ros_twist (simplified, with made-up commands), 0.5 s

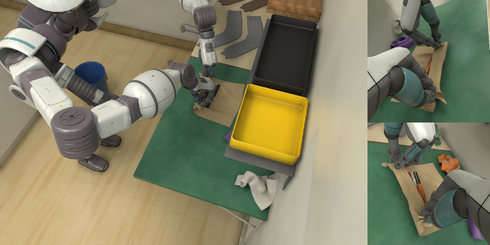R 717 8 861, -7 -4 -100, 74 66 -8, 0, tips 19 52 153, 31 62 155, 3 60 154. L 695 167 864, -3 3 -100, -59 81 5, 0, tips 21 -47 154, 31 -64 155, 8 -62 155. Base. Camera 931 -805 1918, -19 53 -83, 95 32 -1

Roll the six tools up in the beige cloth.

right_twist: {linear: {x: 0.000, y: -0.002, z: 0.001}, angular: {x: 0.00, y: 0.00, z: 0.00}}
right_gripper: {position: 0.000}
right_thumb: {thumb_x: 0.000, thumb_y: 0.000, thumb_z: 0.000}
right_index: {index_x: 0.000, index_y: 0.000, index_z: 0.000}
right_middle: {middle_x: 0.000, middle_y: 0.000, middle_z: 0.000}
left_twist: {linear: {x: 0.016, y: 0.002, z: 0.001}, angular: {x: 0.03, y: 0.02, z: 0.08}}
left_gripper: {position: 0.000}
left_thumb: {thumb_x: 0.000, thumb_y: 0.000, thumb_z: 0.000}
left_index: {index_x: 0.000, index_y: 0.000, index_z: 0.000}
left_middle: {middle_x: 0.000, middle_y: 0.000, middle_z: 0.000}
cmd_vel: {linear: {x: 0.000, y: 0.000}, angular: {z: 0.000}}
